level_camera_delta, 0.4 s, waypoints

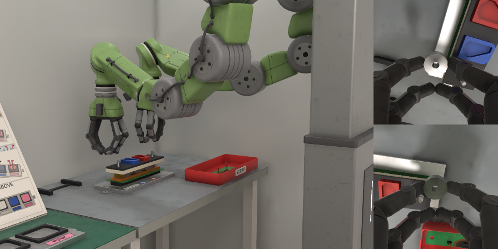R -111 292 1669, -1 100 1, 37 0 93, 24, tips 19 -20 147, 18 20 146, -18 7 142, -18 -8 142. L -224 304 1538, -1 100 1, 95 1 -30, 25, tips 19 20 146, 18 -21 146, -18 -8 142, -18 7 142. Base. Camera 407, 0 15 99, 100 0 0

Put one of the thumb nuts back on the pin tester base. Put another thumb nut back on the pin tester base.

R525504466499473499485t500511497i501485495m500499500r500501500 L534487450499465499486t500491497i500513496m500501499r500499500 B500500500
